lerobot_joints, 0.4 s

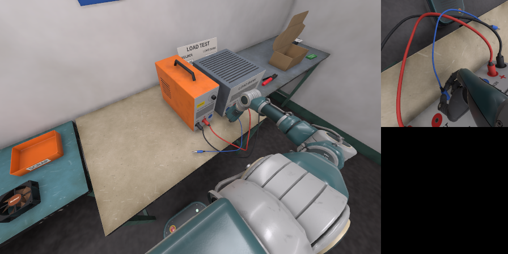R joints -16 63 9 88 66 -64 -119, 420 -561 54, 47 -55 -69, -10 74 -67, 3, tips 18 33 106, 19 58 108, 6 45 65, -10 43 57, -22 41 52. Torso joints 767. Base. Head -32 55. Camera 113 -45 677, 49 -30 -82, -53 -85 0
{"j1.pos": -15.8, "j2.pos": 63.4, "j3.pos": 9.4, "j4.pos": 88.3, "j5.pos": 66.4, "j6.pos": -63.5, "j7.pos": -119.1, "grip.pos": 3, "thumb_x.pos": 17.9, "thumb_y.pos": 33.5, "thumb_z.pos": 106.5, "index_x.pos": 18.7, "index_y.pos": 57.9, "index_z.pos": 107.6, "middle_x.pos": 6.5, "middle_y.pos": 44.9, "middle_z.pos": 64.6, "ring_x.pos": -9.8, "ring_y.pos": 42.8, "ring_z.pos": 57.0, "little_x.pos": -22.1, "little_y.pos": 41.4, "little_z.pos": 52.0, "t1.pos": 766.7, "forward.pos": 0.0, "left.pos": 0.0, "turn_left.pos": 0.0, "pan.pos": -32.2, "tilt.pos": 54.7}

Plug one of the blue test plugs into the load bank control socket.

{"j1.pos": -15.4, "j2.pos": 63.4, "j3.pos": 9.1, "j4.pos": 88.2, "j5.pos": 66.6, "j6.pos": -63.2, "j7.pos": -120.2, "grip.pos": 0, "thumb_x.pos": 18.0, "thumb_y.pos": 35.8, "thumb_z.pos": 105.4, "index_x.pos": 19.4, "index_y.pos": 53.8, "index_z.pos": 105.6, "middle_x.pos": 6.5, "middle_y.pos": 44.9, "middle_z.pos": 64.2, "ring_x.pos": -9.9, "ring_y.pos": 42.8, "ring_z.pos": 56.9, "little_x.pos": -21.8, "little_y.pos": 41.4, "little_z.pos": 52.1, "t1.pos": 766.7, "forward.pos": 0.0, "left.pos": 0.0, "turn_left.pos": 0.0, "pan.pos": -32.1, "tilt.pos": 54.7}
